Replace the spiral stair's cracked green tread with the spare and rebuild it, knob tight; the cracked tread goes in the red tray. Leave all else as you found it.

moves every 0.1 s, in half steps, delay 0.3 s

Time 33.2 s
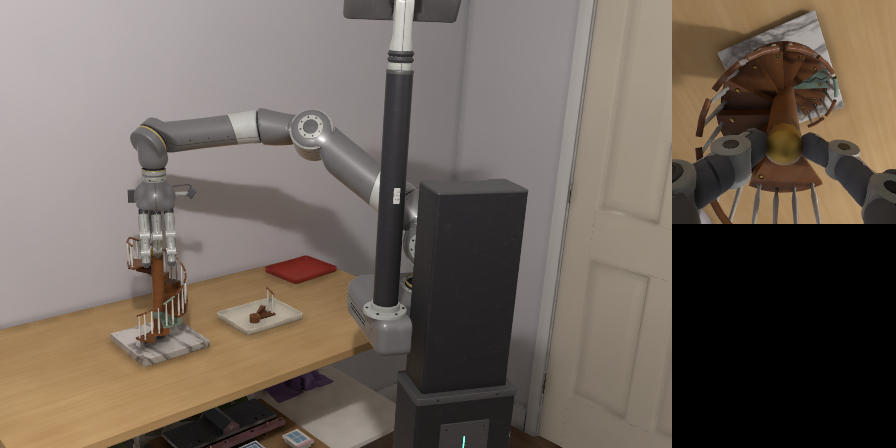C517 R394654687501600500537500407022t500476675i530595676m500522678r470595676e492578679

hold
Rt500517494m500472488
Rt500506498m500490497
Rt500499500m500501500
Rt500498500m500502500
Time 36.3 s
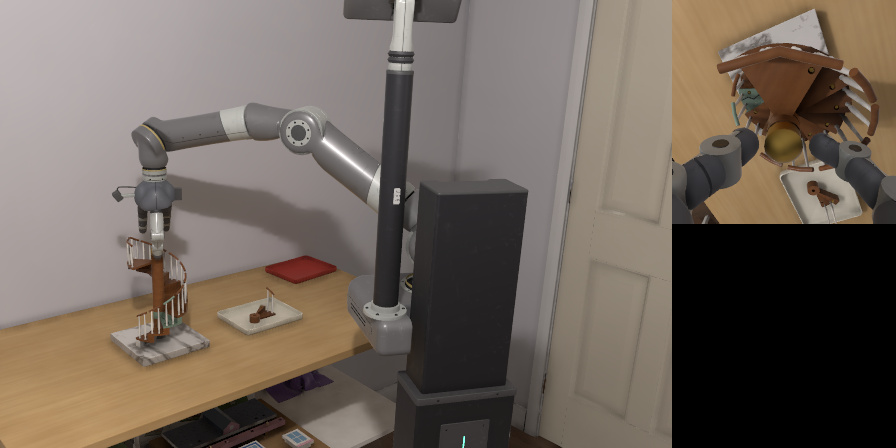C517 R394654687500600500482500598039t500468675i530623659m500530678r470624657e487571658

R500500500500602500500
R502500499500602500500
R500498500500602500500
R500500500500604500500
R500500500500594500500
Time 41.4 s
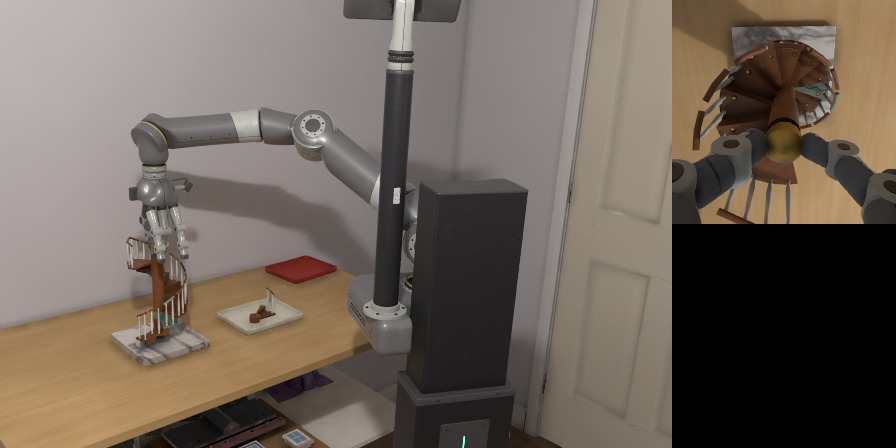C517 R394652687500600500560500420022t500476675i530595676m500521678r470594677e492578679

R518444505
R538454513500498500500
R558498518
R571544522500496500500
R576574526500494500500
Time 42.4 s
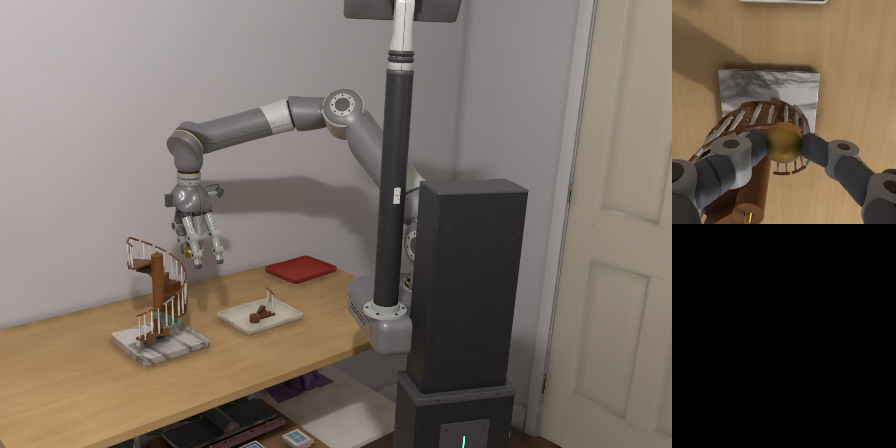C517 R415659694499600501564501424022t500476675i530595676m500521678r470594677e510565688

R545614513500488500500
R537612511500490500500
R527604508500494500500
R519594507500496500500
R512580504
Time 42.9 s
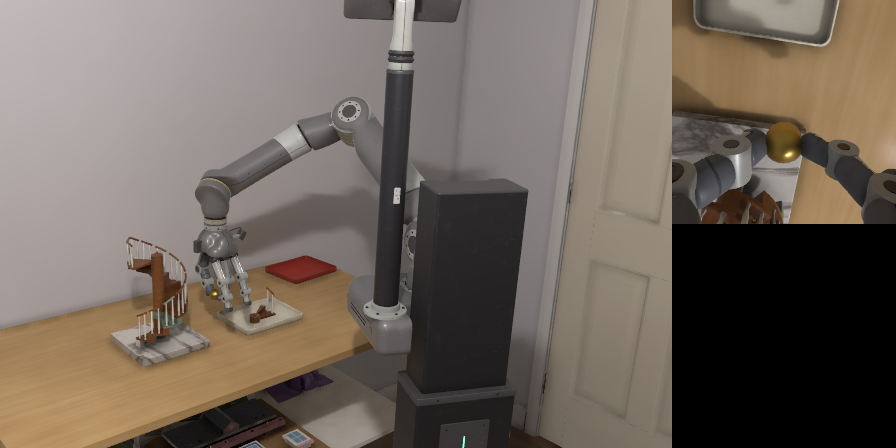C517 R430691699499600500573501431022t500476675i530595676m500521678r470594677e516571699

R507564500500498500500
R502546499
R501532502
R501518502i500499500m500465484
hold
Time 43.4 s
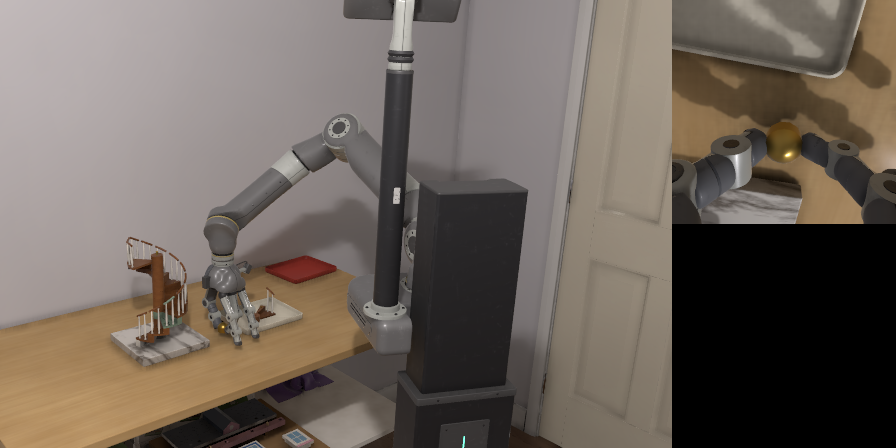C517 R434713700500600500575500434022t500476675i530595676m500521678r470594677e512583705

hold
Rt500516494m500475490
Rt500505499m500492498
Rt500499500m500501500
Rt500498500m500502500
Rt500497500m500503500
R500500500t500496500i500502499m500505500r500502499
R500486500t500486500i500515492m500515500r500516491
R500466500t500484500i500520489m500516500r500519489
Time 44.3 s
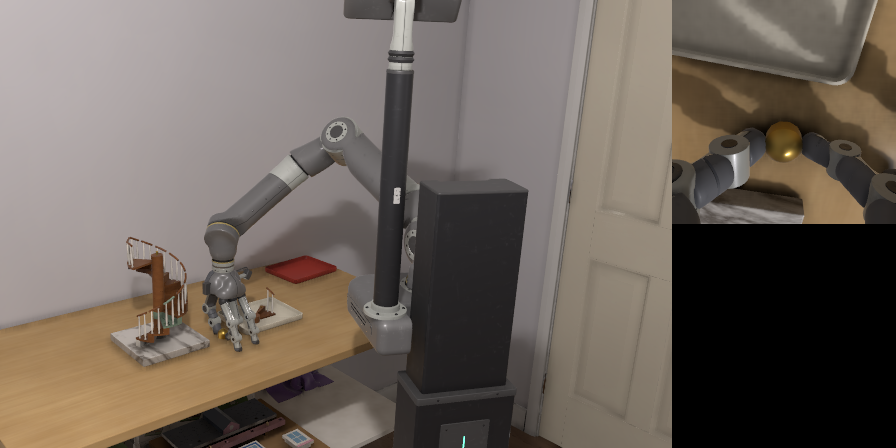C517 R434716700500600500575500434026t500474676i530594676m500523678r470594677e511585705

R499438498500502500500t500491500i500520488m500509500r500520488e521470495
R493418497500508500500t500497500i500516489m500502500r500516489
R488402496500514500500t500501500i500511492m500498500r500511491
R478390493500518500500i500507494
R469386490500526500500m500499500r500504497
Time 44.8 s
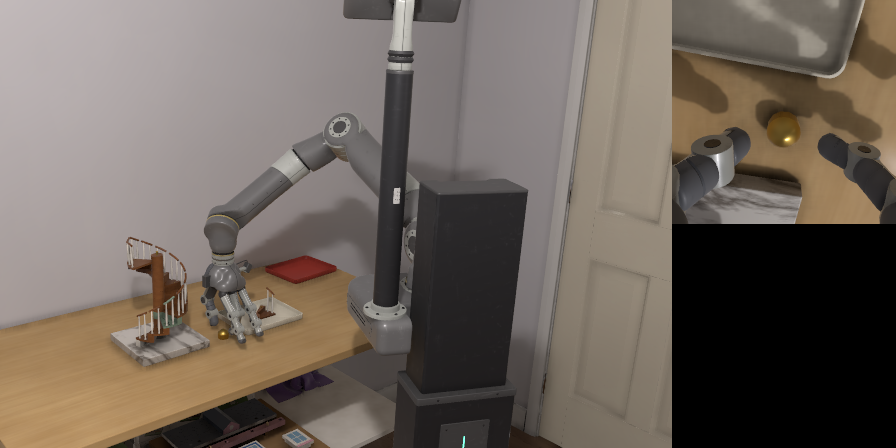C517 R434709700500600500575500433055t500460676i530613666m500538678r470613667e513581704

R459390486499534498500r500503497
R450394483499538498500i500503497r500505496
R442400482499540498500
R436404480500540500500
R431406479500538500500
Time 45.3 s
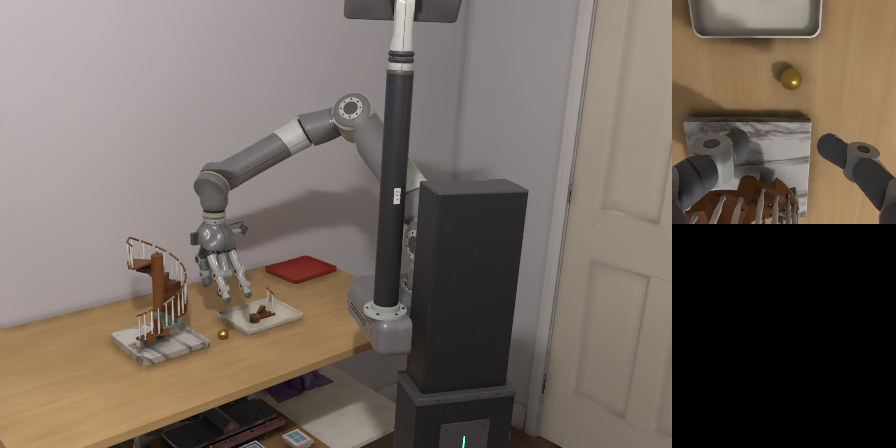C517 R427680698499600500558501419052t500461676i530622659m500537678r470622659e516568696

R425412476500532500500
R422420473502524499500
R428434476502516499500
R439448481500512500500
R456466489
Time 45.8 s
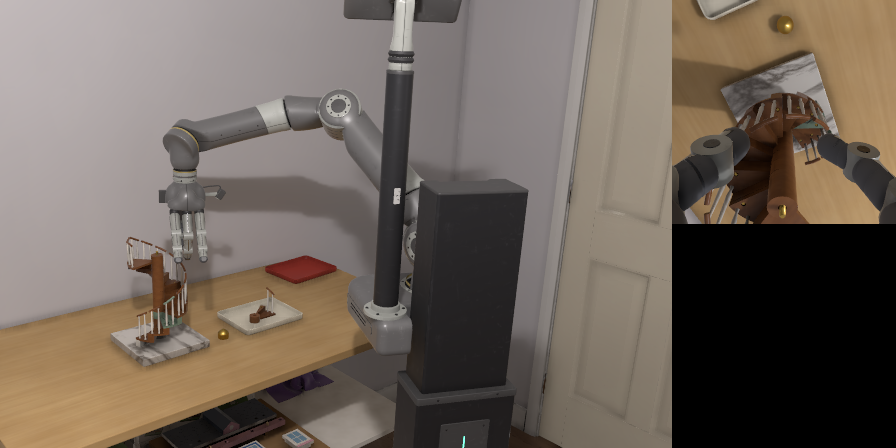C517 R409653692499600500526500403052t500461676i530622659m500537678r470625657e506566684

R471480493503502501500
R485492496
R496498498500500500500
hold
hold
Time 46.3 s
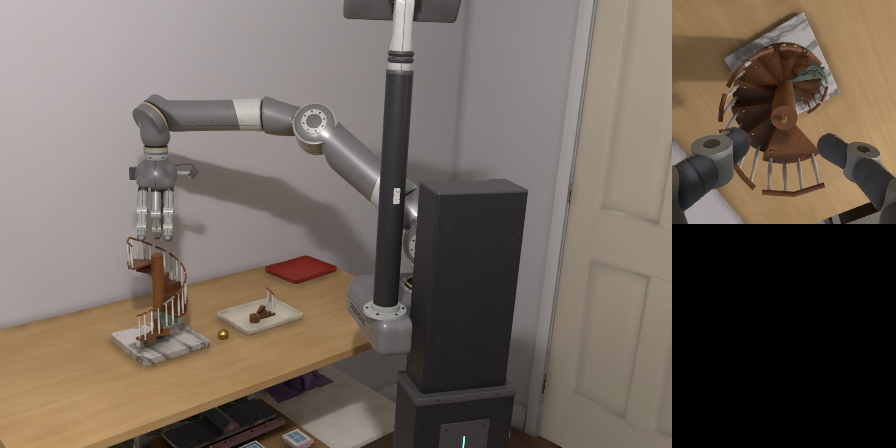C517 R394640687500600500516500401052t500461676i530622659m500537678r470625657e492574674

R500518500501502502500t500504500i500502498m500496500
R498540501t500505500m500495500
R499564503500504500500m500495500e500516522
R501576502t500505500i500503497m500495500
R501568502500502500500t500505500m500495500
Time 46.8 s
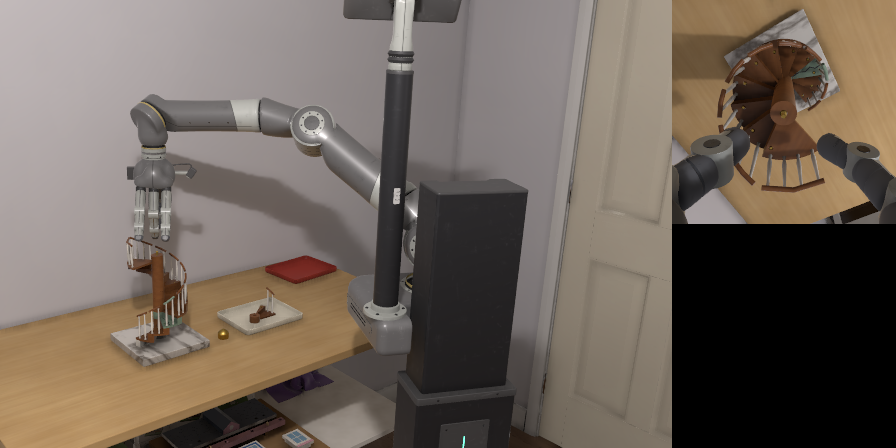C517 R394641687500600500515500401051t500461676i530622659m500536678r470625657e492574674

R500544500t500505500m500495500
R500522500t500505500m500495500
Rt500505500m500495500
Rt500504500m500495500
R502498499t500504500m500495500
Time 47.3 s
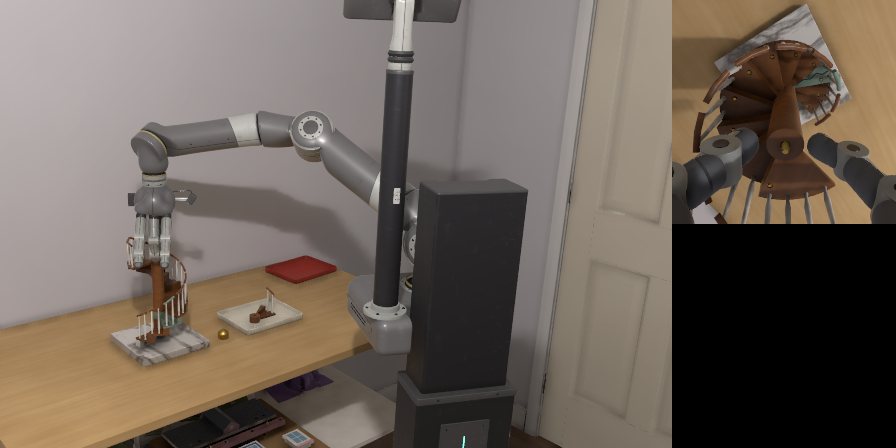C517 R393658687500600501513501401036t500469676i530621661m500528678r470625657e491578679

Rt500504500m500501500
Rt500504500m500501500
Rt500503499m500492498r500499501
Rt500511496i500501499m500476492r500495504
Rt500519492i500497503m500465484r500493506
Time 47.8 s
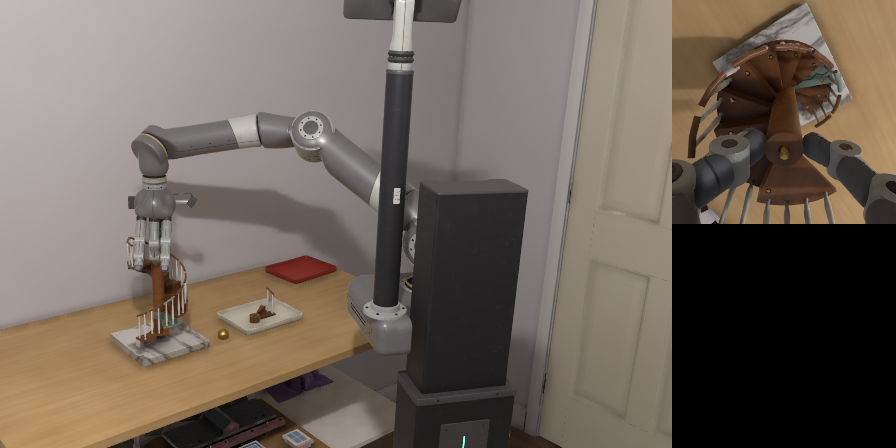C517 R394659687500600500513500401026t500475676i530621661m500524678r470625657e492578679

Rt500521491i500493505m500464483r500493506
R501498502498498504500t500523491i500492506m500464483r500492506
R502494503496498508500t500522491i500492506r500492506
R502486503494498506500i500492505r500492506
R501476502i500494504m500464482r500492505
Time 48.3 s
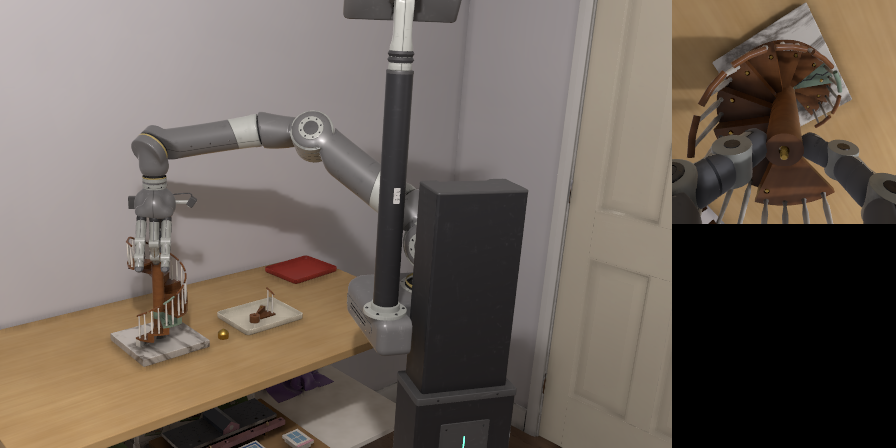C517 R394659687499600500514500401021t500477675i530615665m500521678r470618663e492578679

R500460500500500500500r500492505
R500448500i500496502r500494504
R502452499i500497502r500493504
R500468500i500497501r500496502
R500484500i500497501r500498501
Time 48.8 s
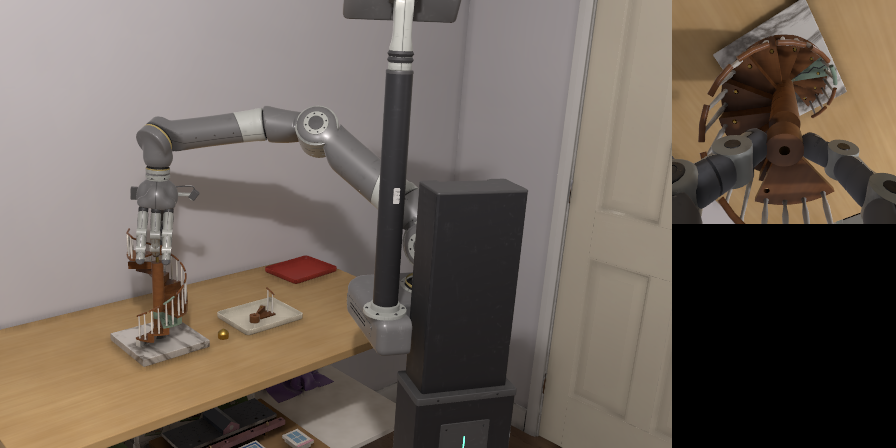C517 R394652687496600498515498401021t500477675i530606671m500521678r470606671e495576680

Ri500498501r500498501
Ri500496502
hold
R501498497
R502496484i500497501r500499500
R506496467
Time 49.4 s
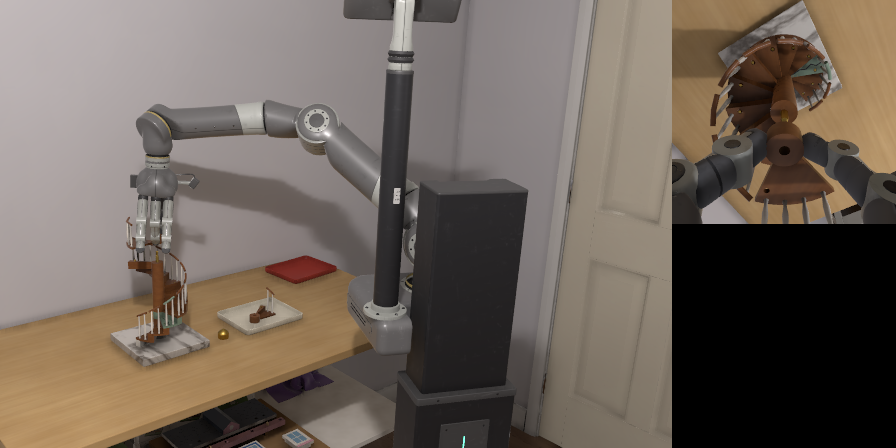C517 R394646687496600498515498401021t500477675i530600674m500521678r470600675e495574678

R515496439i500497501r500498500
R524498418r500497501
R543512406e537458494
R563530407
R581554433498500501500
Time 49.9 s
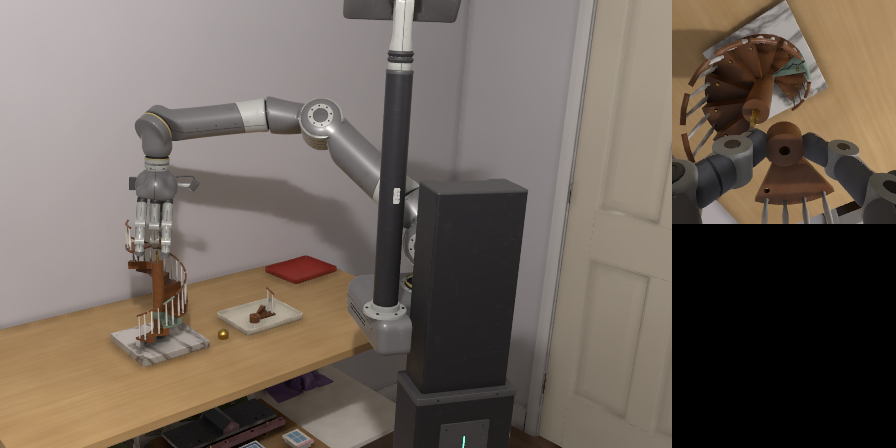C517 R396645677496600498515498401021t500477675i530595676m500521678r470597675e496570677

R590574461
R586592485
R578602501498500501500
R565612507
R553616510
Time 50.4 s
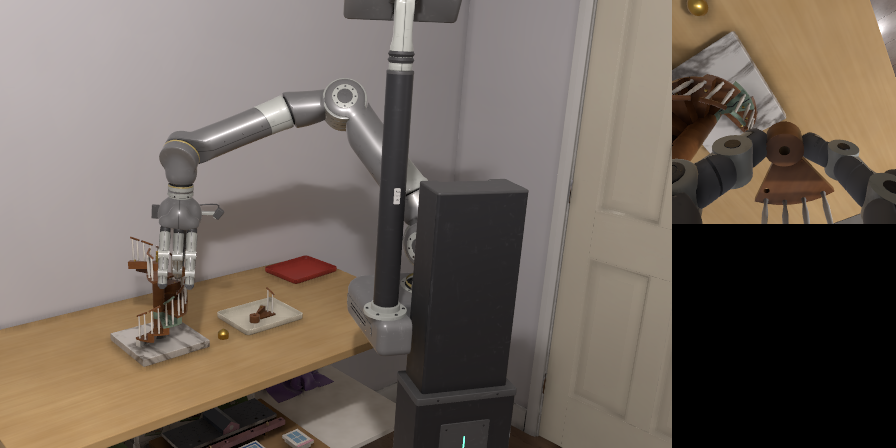C517 R415660659495600498515499401021t500477675i530595676m500521678r470595676e509559677

R540618509
R530616509498500501500
R521606505
R514592503
R506578501
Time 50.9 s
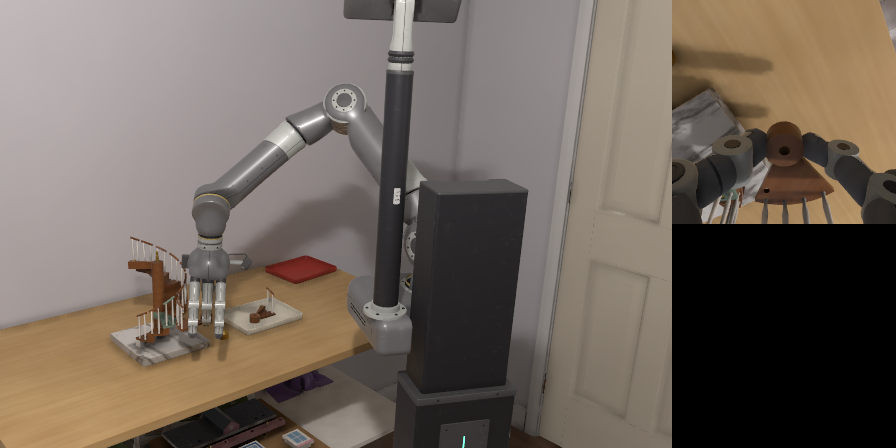C517 R430691661495600498514498401021t500477675i530595676m500521678r470595676e511562684

R503568501e475540512
R503548501e481532511
R501530502e488516503
R500512500
hold
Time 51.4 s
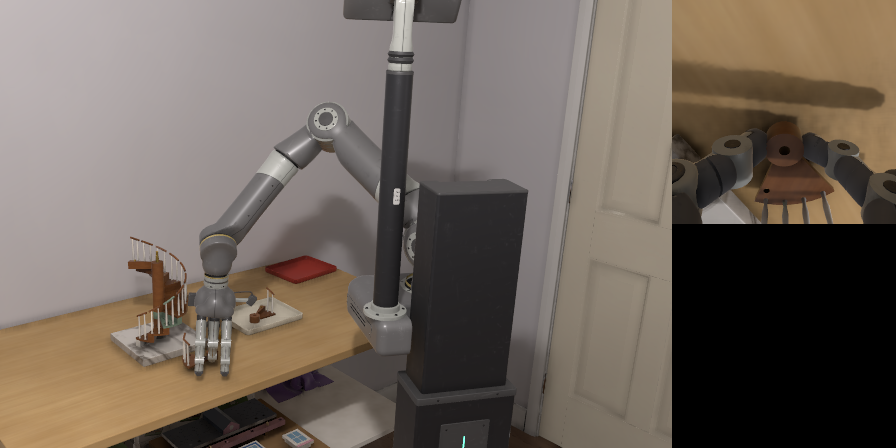C517 R433714661495600497514498401021t500477675i530595676m500521678r470595676e502574688

hold
Rt500511496m500481493
R500504500498498501500t500499500m500499500
Rt500498500m500501500
R500504500t500497500m500502500
Rt500496500m500503500
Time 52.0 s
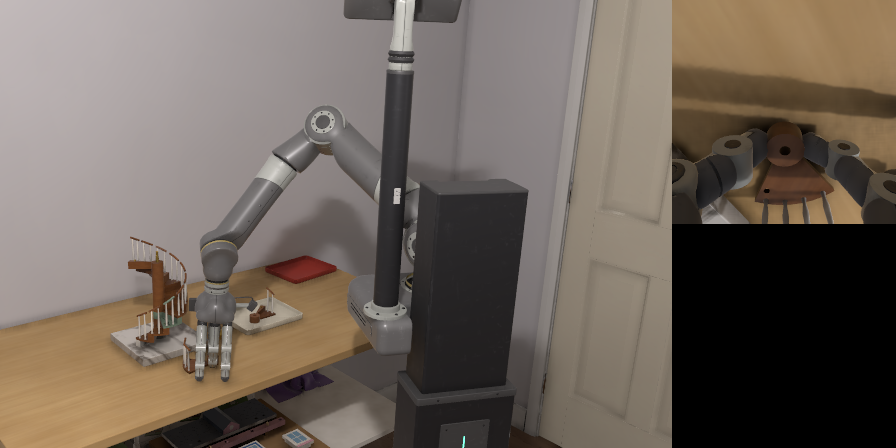C517 R433716662494600498514499401021t500477675i530595676m500522678r470595676e500576688

R500502500t500491501i500509496m500509500r500508496
R500488500t500483501i500519490m500515500r500518490
R500468500500502500500t500481502i500522486m500516500r500520488
R497442499500504500500t500490501i500518487m500507500r500518488
R493424504499506498500t500498500i500510492m500501500r500513490
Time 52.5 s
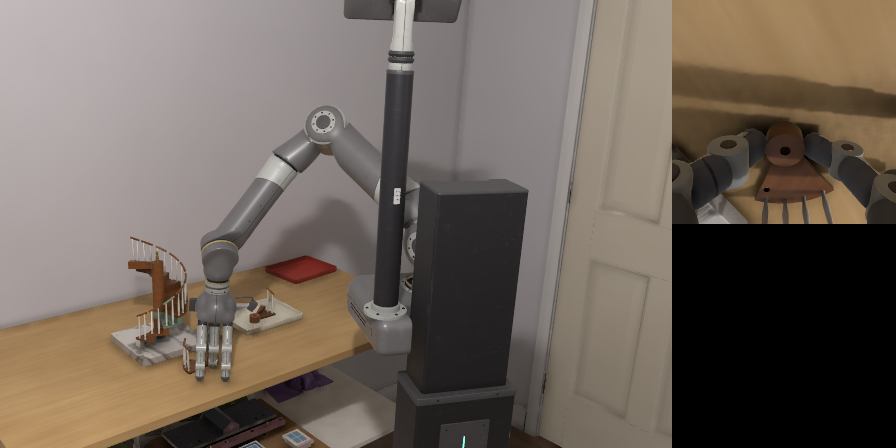C517 R433716662494600497515498401028t500474674i530597676m500526678r470597675e500576688

R482408512501508497500t500502500i500507494m500498500
R469398521501514497500i500504496m500498500r500505496
R457396526501520497500i500503497
R451398531501526497500
R444402535501530494500
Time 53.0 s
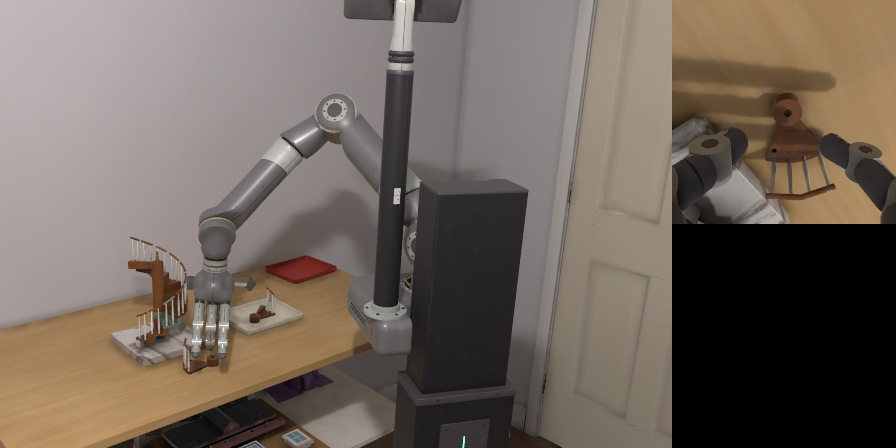C517 R431700663494600498511498401055t500460676i530621660m500538678r470622659e507567686

R440406536501534494500
R435410539501532494500i500501500
R433412543502530496500
R433418543501526497500
R433422543501520497500
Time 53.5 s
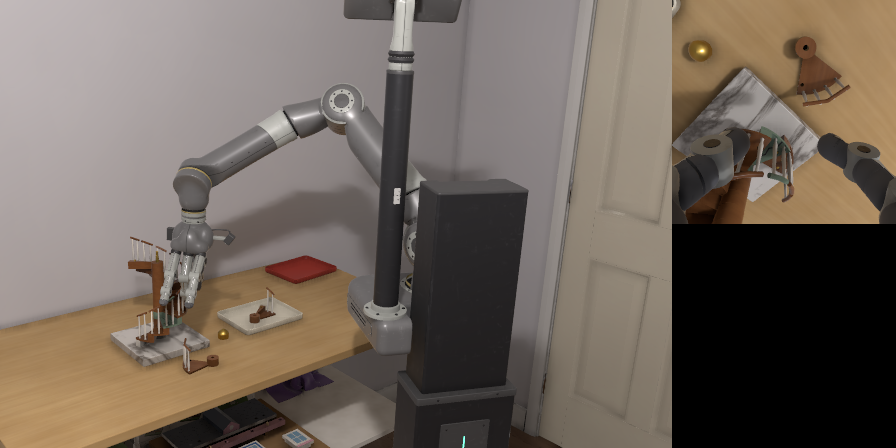C517 R417672672497600499485499401053t500461676i530624657m500537678r470625657e509562681

R440434540501514497500
R449448532502510499500
R462464523
R477476516
R490490510502502499500
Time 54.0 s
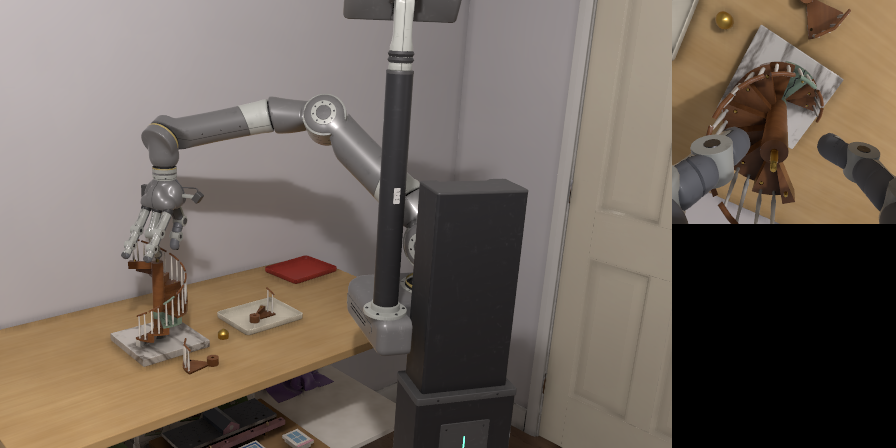C517 R399650683500600499464499407053t500461676i530625657m500537678r470625657e497569676

R497498502
hold
hold
R501516502t500504500m500496500
R501538502t500505500m500495500
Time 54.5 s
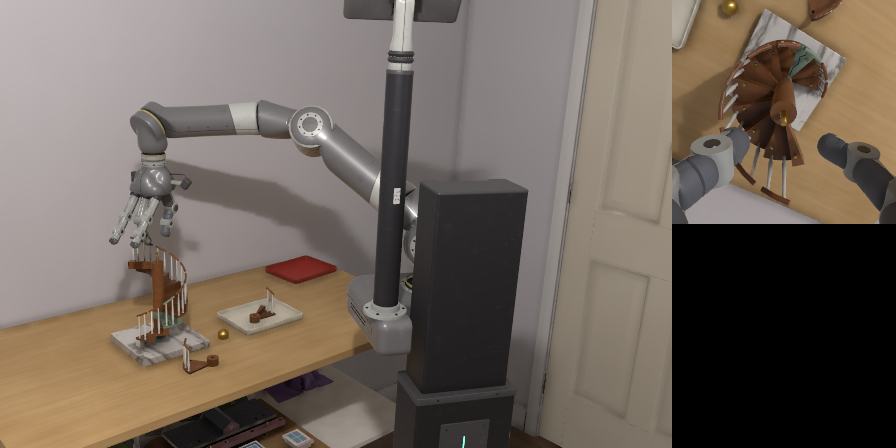C517 R394645687500600500462500408053t500461676i530625657m500537678r470625657e491574673

R500564500t500505500m500495500
R500576500499502503500t500505500m500495500
R501566502t500505500m500495500e503514522
R501544502t500505500m500495500e501512516
R500522500t500505500m500495500e500506507
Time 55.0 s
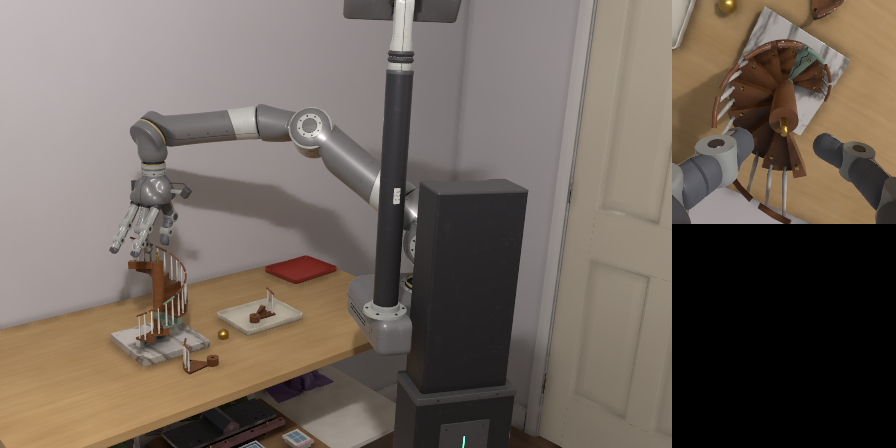C517 R394652687501600500462500408045t500465676i530625657m500533678r470625657e491576675

Rt500505500m500495500e501502504
Rt500505500m500495500
Rt500505500m500495500
Rt500505500m500495500
Rt500503499m500494498
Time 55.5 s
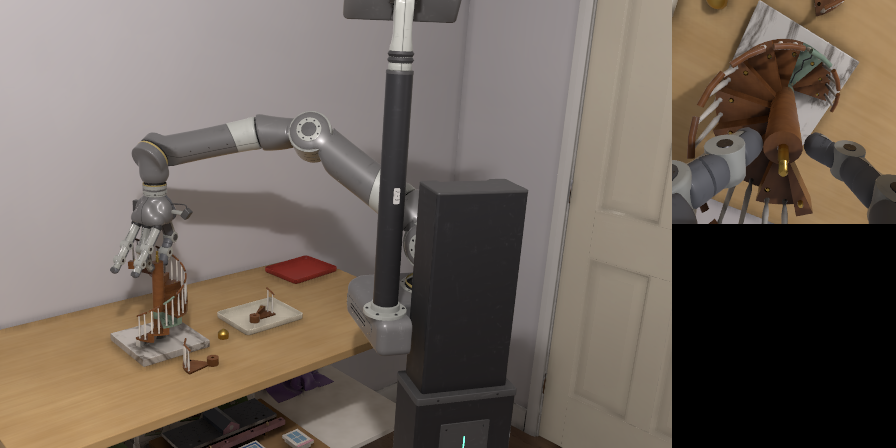C517 R393663687500600500461500408031t500472676i530625657m500526678r470625657e491578678

Rt500512495i500497503m500481492r500497503
Rt500520491i500493506m500469485r500493506
Rt500523490i500492507m500466483r500491508
Ri500492506m500466484r500492506
R503498501501498504500i500492506r500492506
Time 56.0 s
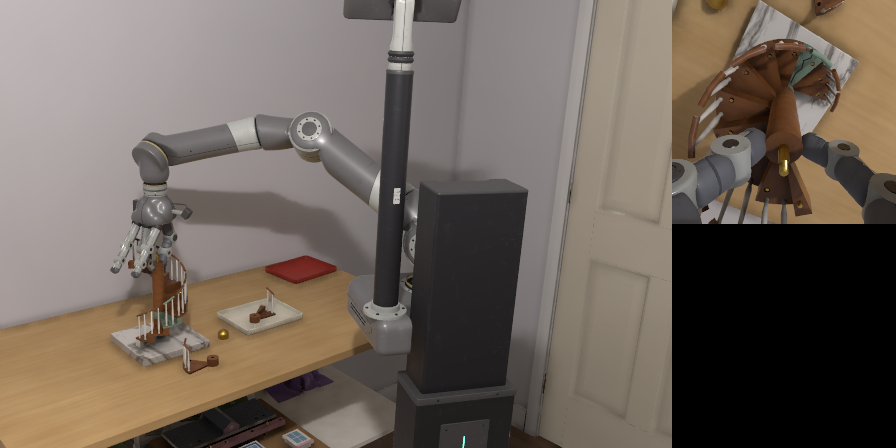C517 R393663687499600500461500408022t500476675i530623658m500521678r470623658e491578678

R503494501498496508500i500492506r500493505
R503482501500496507500i500492505
R501466502
R500444500
R500430500i500494503m500465483r500502499
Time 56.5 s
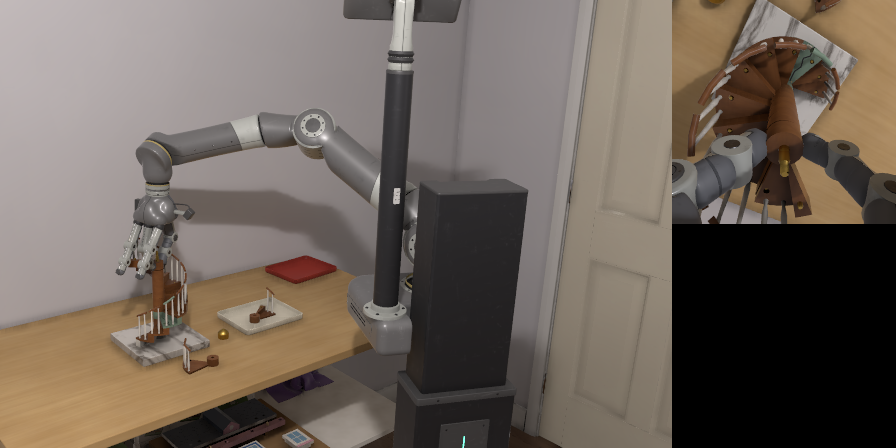C517 R394663687496600500463498407021t500477675i530611668m500521677r470607671e493577679

R502436499i500493504
R502454499
R500476500i500495503
hold
hold
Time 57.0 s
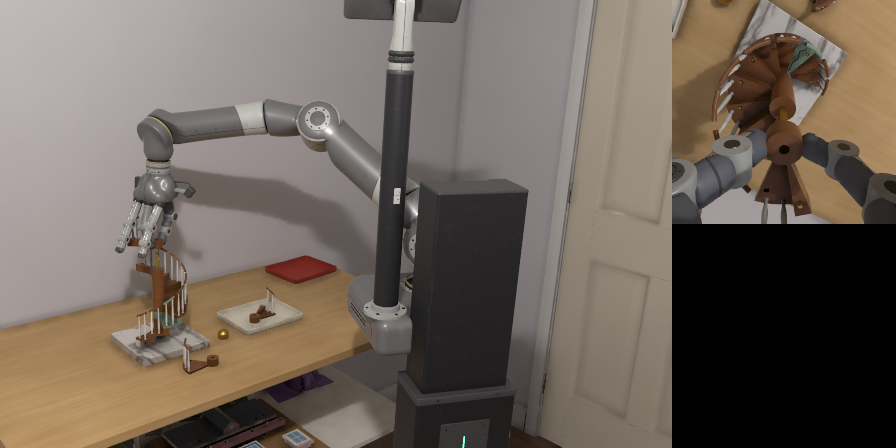C517 R394648687495600500463498407021t500477675i530601674m500521677r470607671e495572677

hold
R505494489
R511492473500502500500
R510506450
R508528429500502500500
R502550414500504500500
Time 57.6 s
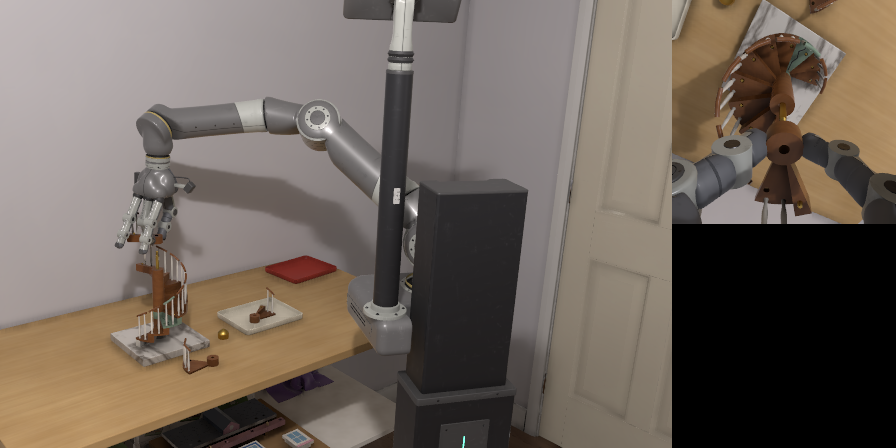C517 R394645686495600500463498407021t500477675i530597676m500521677r470608670e496571676

R500566408498506501500
R497578410498508501500
R496584416500510500500e475522485
R497592420500512500500
R497594427499512503500
